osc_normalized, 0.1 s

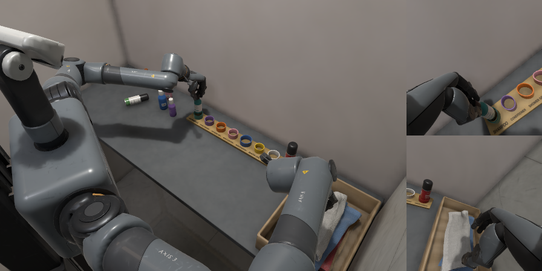R 568 -259 207, -1 -2 -100, 99 -11 -1, 58, tips 17 9 124, 27 84 125, 6 84 125, -16 84 121. L 555 381 134, -1 1 -100, -93 -36 1, 11, tips 17 -32 123, 25 -60 124, 6 -60 125, -13 -54 121. Base. Camera 150 -534 933, 29 63 -72, 89 -46 -4

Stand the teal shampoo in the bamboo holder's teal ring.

[0.000, 0.000, 0.000, 0.000, 0.000, 0.000, -0.21, 0.000, 0.000, 0.000, 0.000, 0.000, 0.000, 0.000, 0.000, 0.000, 0.000, 0.000, 0.000, 0.001, 0.000, -0.003, 0.000, 0.000, 0.000, 1.00, 0.000, 0.000, 0.000, 0.000, 0.000, 0.000, 0.000, 0.006, -0.007, 0.000, 0.000, 0.000, 0.000, 0.000, 0.000]
